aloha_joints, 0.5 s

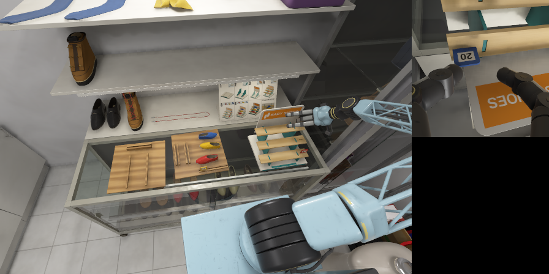R joints 90 68 54 96 -30 30 -124, 610 -514 1135, 51 22 -83, 0 97 25, 45, tips 0 -35 176, 30 121 160, 0 33 178, -30 124 157. Torso joints 817. Base. Head -12 53. Camera 12 187 1960, 59 -12 -80, -20 -98 0
[1.571, 1.187, 0.936, 1.668, -0.523, 0.520, -2.161, 0.29, 0.000, -0.035, 0.176, 0.030, 0.121, 0.160, 0.000, 0.033, 0.178, -0.030, 0.124, 0.157, 0.817, 0.000, 0.000, 0.000, -0.205, 0.930]

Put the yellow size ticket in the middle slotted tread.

[1.562, 1.058, 0.898, 1.952, -0.531, 0.313, -2.046, 0.30, 0.000, -0.035, 0.176, 0.030, 0.126, 0.156, 0.000, 0.033, 0.178, -0.030, 0.124, 0.158, 0.817, 0.000, 0.000, 0.000, -0.205, 0.930]
